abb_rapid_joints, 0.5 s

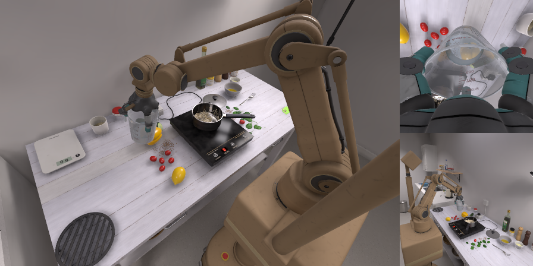R joints -25 37 120 1 80 38, 616 280 240, 15 8 -99, 97 -22 13, 109, tips 0 -65 120, 56 32 120, -56 32 120. Torso joints 198. Camera 56 505 755, 49 -49 -72, -63 -77 9
MoveAbsJ [-25.3,37.3,120.2,0.6,80.2,37.7], vmax, fine, tool0;
g_MoveTo 109.1;
Set_thumb [0.0,-65.2,120.3];
Set_index [56.0,32.3,119.9];
Set_middle [-56.2,32.5,119.9];
Set_torso [198.3];

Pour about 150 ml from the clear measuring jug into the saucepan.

MoveAbsJ [-16.0,29.7,126.8,7.4,71.3,17.8], vmax, fine, tool0;
g_MoveTo 94.4;
Set_thumb [0.0,-45.3,120.4];
Set_index [27.9,15.9,116.6];
Set_middle [-26.7,14.7,116.8];
